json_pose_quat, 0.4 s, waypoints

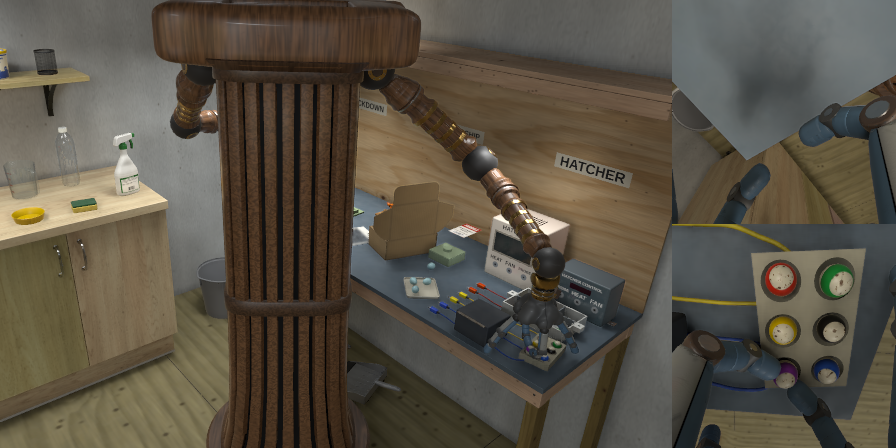R -309 -688 868, 0 0 -100, -100 4 0, 18, tips 0 -18 163, 128 0 171, 0 19 163, -122 0 174. L 729 88 1019, 0 -1 -100, -67 -74 1, 46, tips 0 32 163, 144 0 159, 0 -33 163, -146 0 157. Base. Camera -1605 -21 1858, 91 -7 -42, -6 -100 3
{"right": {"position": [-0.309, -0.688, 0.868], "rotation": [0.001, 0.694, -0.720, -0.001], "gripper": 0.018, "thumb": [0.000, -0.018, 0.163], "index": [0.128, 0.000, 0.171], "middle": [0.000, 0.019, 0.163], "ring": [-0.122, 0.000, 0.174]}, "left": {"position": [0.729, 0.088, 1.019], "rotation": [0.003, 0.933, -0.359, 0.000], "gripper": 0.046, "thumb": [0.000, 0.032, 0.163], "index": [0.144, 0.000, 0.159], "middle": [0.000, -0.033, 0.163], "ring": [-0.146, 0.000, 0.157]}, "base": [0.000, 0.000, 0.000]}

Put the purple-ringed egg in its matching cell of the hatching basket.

{"right": {"position": [-0.308, -0.688, 0.872], "gripper": 0.003, "thumb": [0.000, -0.014, 0.159], "index": [0.121, 0.000, 0.175], "middle": [0.001, 0.011, 0.158], "ring": [-0.118, 0.000, 0.176]}, "left": {"rotation": [0.004, 0.933, -0.359, 0.000], "thumb": [0.000, 0.033, 0.163], "index": [0.147, 0.000, 0.156], "ring": [-0.146, 0.000, 0.158]}}
